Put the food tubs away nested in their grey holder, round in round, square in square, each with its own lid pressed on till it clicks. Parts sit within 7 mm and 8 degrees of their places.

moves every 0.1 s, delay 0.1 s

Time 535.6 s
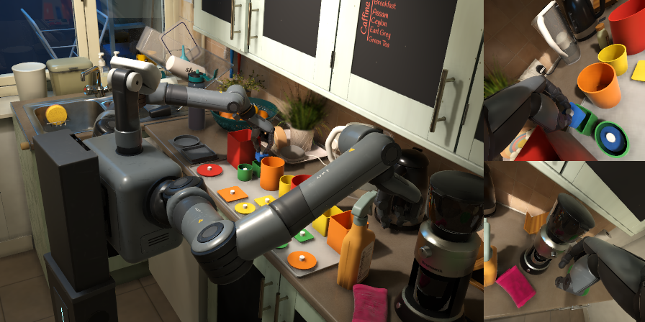C527 R590653484501600501600499504008t517529623i525563625m506544575r487541566e498641436 L529703675501600500400501501002t516467623i525442624m506455564r486457557e416649662

Lr500500502
hold
L500500500
L500501499500496500500
L500503499500492500500
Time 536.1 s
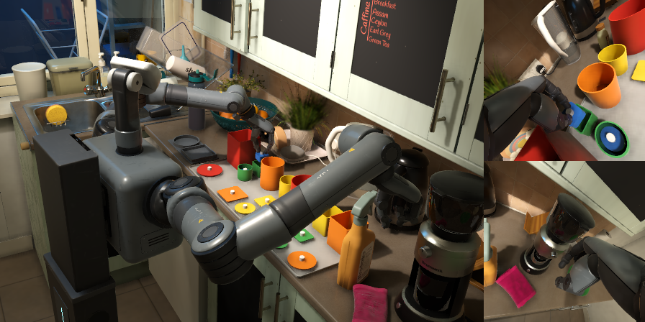C527 R590653484501600501600499504008t517529623i525563625m506544575r487541566e498641436 L529703675501600500400501500002t516467623i525442624m506455566r487457559e416649662

L500504499500494500500
L499505499
L499510500
L500515501
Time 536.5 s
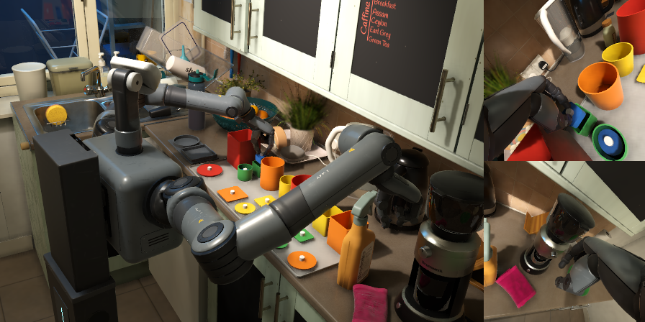C527 R590653484501600501600499504008t517529623i525563625m506544575r487541566e498641436 L529706675501600500400501493002t516467623i525442624m506455566r487457559e415650663

L500519500
L500521500
L500517500
L500511500
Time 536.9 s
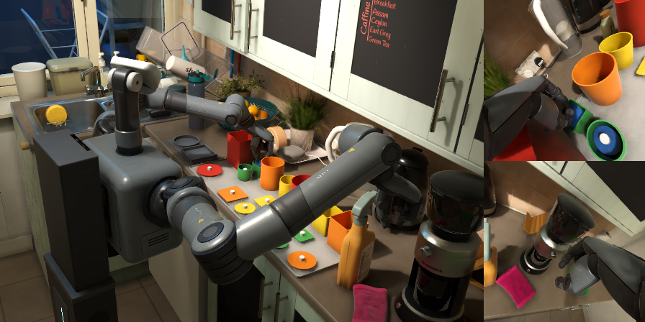C527 R590653484501600501600499504008t517529623i525563625m506544575r487541566e498641436 L529713675501600500400501493002t516467623i525442624m506455566r487457559e416652663

L500505500
Lt501495499
hold
hold
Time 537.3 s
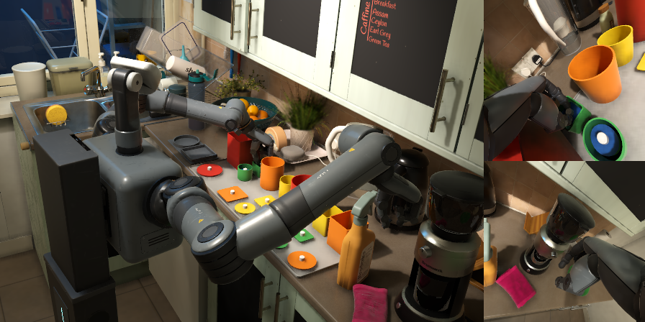C527 R590653484501600501600499504008t517529623i525563625m506544575r487541566e498641436 L529716675501600500400501493002t516467623i525442624m506455566r487457559e416654663

hold
Lt500497499i500502499
Lt501500500i500501500
L499498500t500501500i500499500
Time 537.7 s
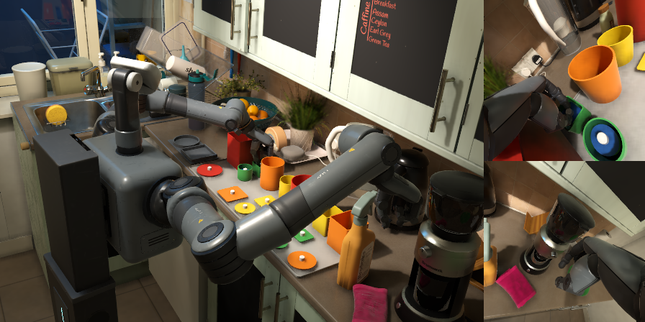C527 R590653484501600501600499504008t517529623i525563625m506544575r487541566e498641436 L529716675501600500400501493003t516467623i525441624m506455566r487457559e416654663

L499495500t500501500i500499500
L500492500
L500491500
L500492500
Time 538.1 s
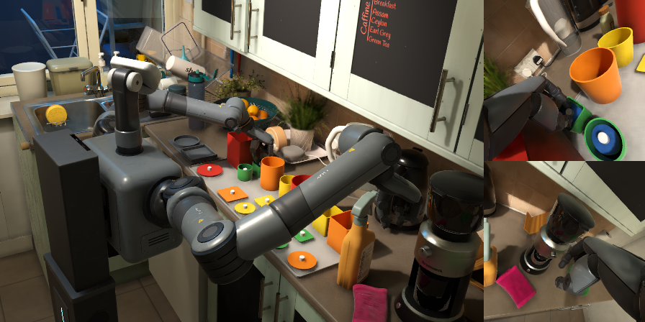C527 R590653484501600501600499504008t517529623i525563625m506544575r487541566e498641436 L529713675501600500400501493005t516469623i525440625m506455566r487457559e416653663

hold
hold
L500500500
Lt501500500i500499500m500501503r500501503
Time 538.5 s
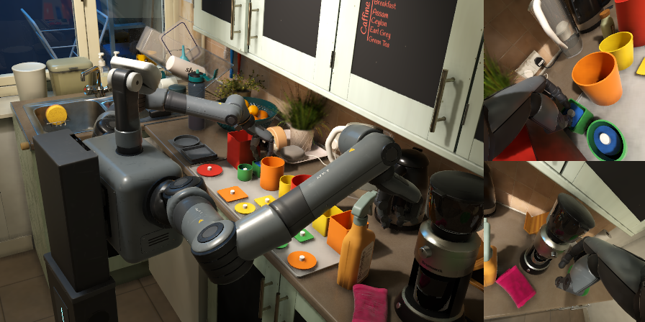C527 R590653484501600501600499504008t517529623i525563625m506544575r487541566e498641436 L529712675501600500400501493005t516468623i525440624m506455566r487457559e415652663

Lt501501500m500500505r500501505
Li500498500m500501507r500502506
L500496500t500502500i500497500
L500489500m500500504r500501503
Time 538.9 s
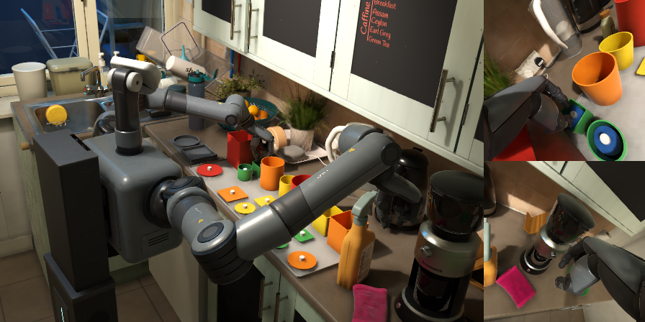C527 R590653484501600501600499504008t517529623i525563625m506544575r487541566e498641436 L529712675501600500400501493006t517469623i525438624m506456572r487459564e415652663

L500481498
L501477494
L504475488500499500500e500487498
L506476480500498500500
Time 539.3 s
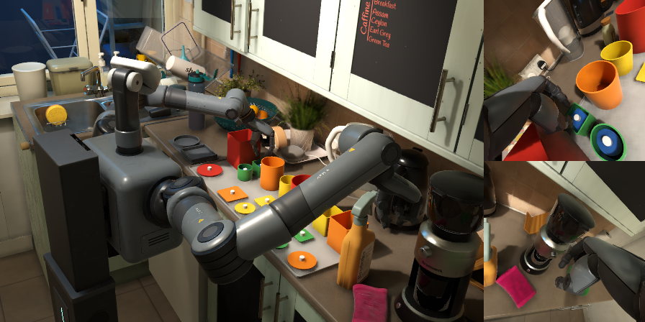C527 R590653484501600501600499504008t517529623i525563625m506544575r487541566e498641436 L530703673501600500400501493008t516470623i525436624m506456575r487460566e415648662

L508478472500498500500
L510482464500497501500
L513484457500497501500
L515487452500497500500
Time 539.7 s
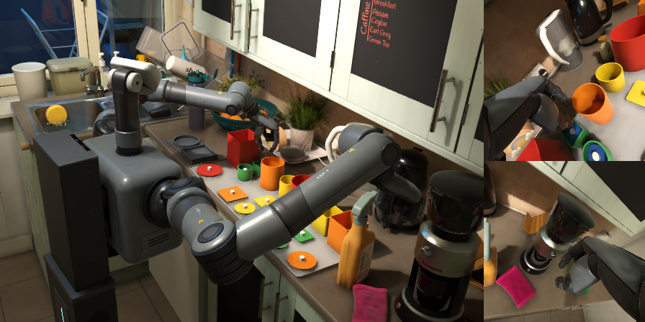C527 R590653484501600501600499504008t517529623i525563625m506544575r487541566e498641436 L533694660500600500401500489008t516471623i525436624m506456575r487460566e418645662

L515489450500497500500
L515491449500496500500e522494496
L515492450500496500500e526492494
L515494450500496500500
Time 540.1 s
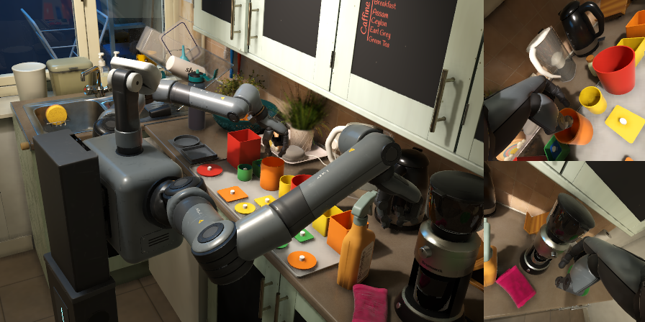C527 R590653484501600501600499504008t517529623i525563625m506544575r487541566e498641436 L539690637501600500401501483008t516471623i525436624m506456575r487460566e428643660

L515496450500496500500
L515497449500497500500
L515498449500497500500
L515500450500496500500e533495484
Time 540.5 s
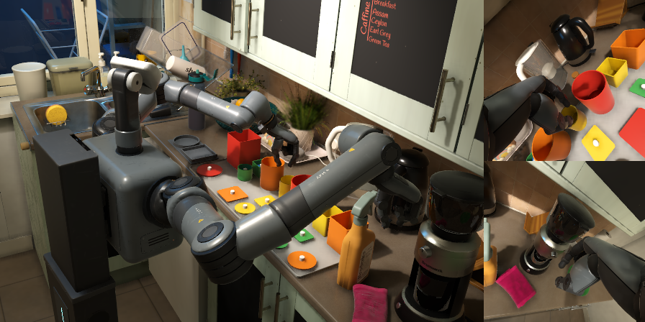C527 R590653484501600501600499504008t517529623i525563625m506544575r487541566e498641436 L544688618500600500402500478008t516471623i525436624m506456575r487460566e439642656

L514505450500496500500e535495480
L514510450500496500500
L514517452499497500500
L514523456500497500500
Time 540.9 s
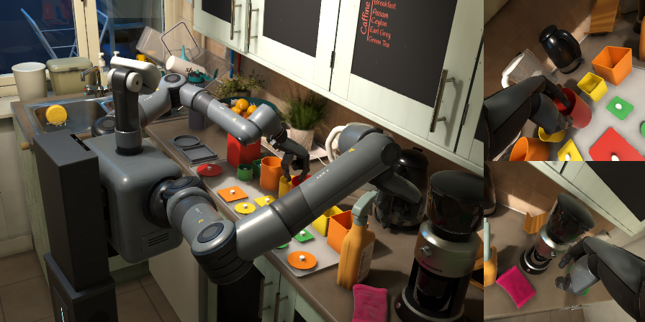C527 R590653484501600501600499504008t517529623i525563625m506544575r487541566e498641436 L551691593500600500404500472008t516471623i525436624m506456575r487460566e458642645

L511530462500497500500
L509536469500498499500e523514480
L506538478500498499500
L504536486
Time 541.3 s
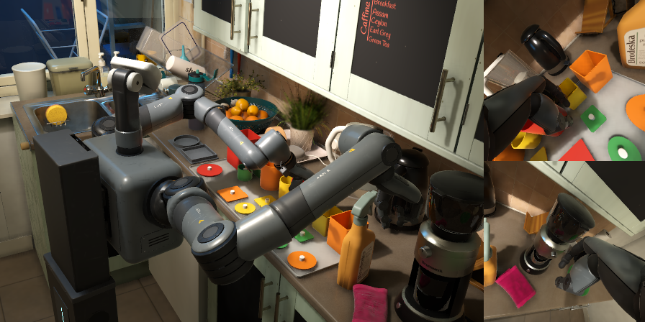C527 R590653484501600501600499504008t517529623i525563625m506544575r487541566e498641436 L555705577500600501405500468008t516471623i525436624m506456575r487460566e469648635

L502531493
L500524498
L499515501
L499507500
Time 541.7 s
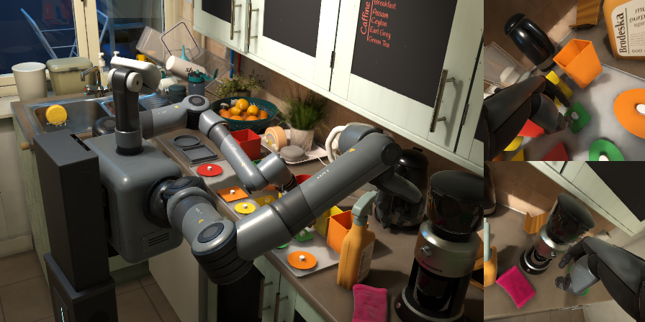C527 R590653484501600501600499504008t517529623i525563625m506544575r487541566e498641436 L556717574500600500406500467008t516471623i525436624m506456575r487460566e470654634

L500502500
hold
hold
hold
L499505501
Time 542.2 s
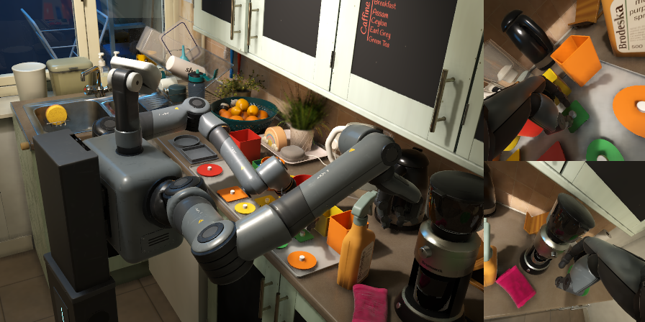C527 R590653484501600501600499504008t517529623i525563625m506544575r487541566e498641436 L556718574501600500405501467008t516471623i525436624m506456575r487460566e470655634

L499510501e500502500
Re499498500 L499511500e501502499
L500508500
hold
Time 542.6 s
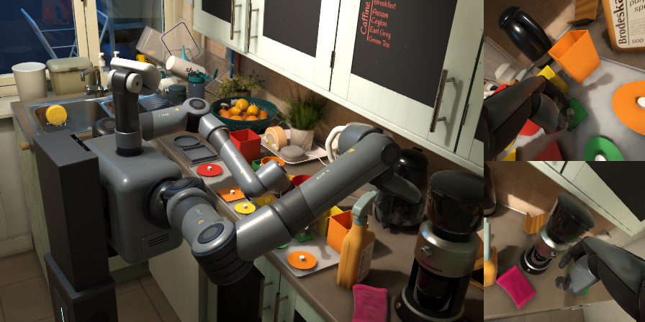C527 R590653484501600501600499504008t517529623i525563625m506544575r487541566e498640436 L556722574501600500405501467008t516471623i525436624m506456575r487460566e471656633

hold
Lt501496499i500504499m500500499r500500499
Lt501491498i499508498m500500497r500500497
Lt502488497i499511497
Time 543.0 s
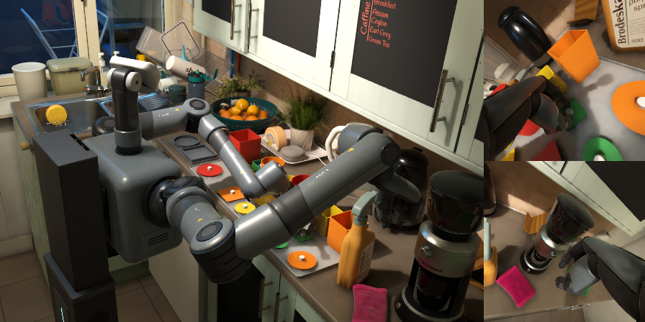C527 R589653484501600501600499504008t517529623i525563625m506544575r487541566e498640436 L556722574501600500405501467007t516470623i525438624m506456574r487460566e471656633

L500502501m500500497r500500497
L500500501t501491498i499508497m500500497r500500497
Lm500500497r500500497
Li499509497m500500497r500500497
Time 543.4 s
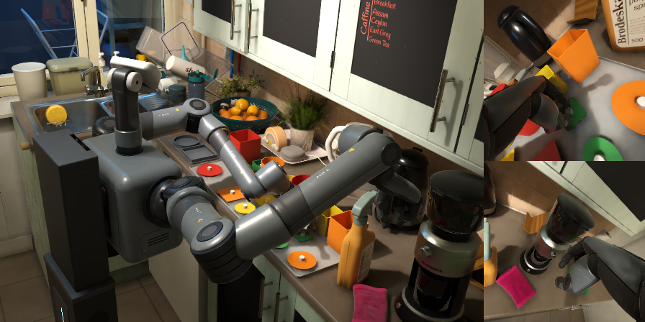C527 R590653484501600501600499504008t517529623i525563625m506544575r487541566e498640436 L556722574500600500405500467001t516465622i525441624m506456570r487460562e471656634

Lm500500497r500500497
hold
Lt502491498m500500497r500499498
hold
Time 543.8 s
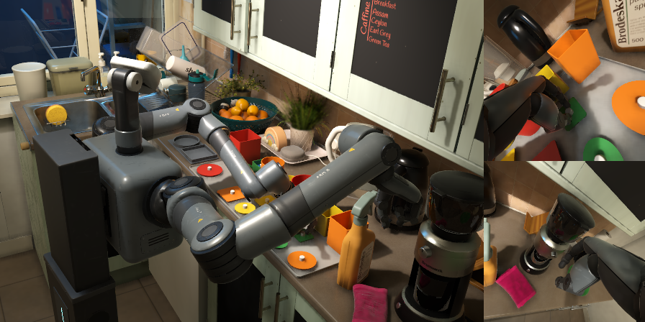C527 R590653484501600501600499504008t517529623i525563625m506544575r487541566e498640436 L556722574501600500405501467001t516465622i525441624m506456566r487460558e471656634

hold
L500501500t502490497i499510497m500499498r500499499
L500499500
L500489500
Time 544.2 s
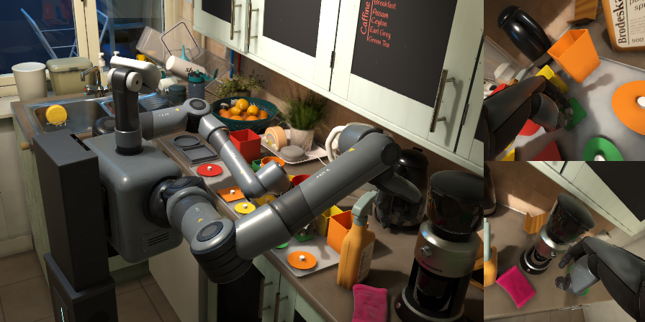C527 R590653484501600501600499504008t517529623i525563625m506544575r487541566e498640436 L556722574500600500405500467001t516465623i525441624m506455563r487458557e471656634

L500476500
L499466502t503491498i499509497r500499500
L497460504t503495499i500505498e494477504
L494458508t503497499i500504499m500501501
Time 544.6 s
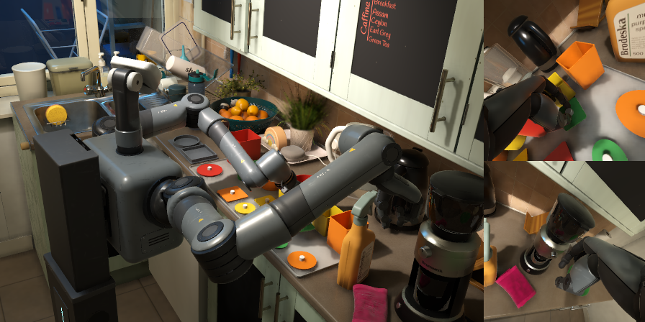C527 R590653484500600501600499504008t517529623i525563625m506544575r487541566e498640436 L556709575501600500405501467001t516465623i525441624m506455563r486457557e469649635

L492457513m500501502r500500501
L489460518t502495499
L486464522t501495499
L484470527500499501500
